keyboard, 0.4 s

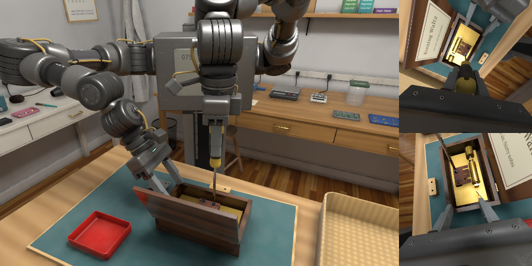R -71 406 478, 53 82 -21, -37 0 -93, 59. L 34 267 449, 1 100 0, 13 0 99, 33. Camera 488, 0 47 88, 100 1 0

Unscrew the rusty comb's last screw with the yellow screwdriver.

L> a2 s3 e52 x32
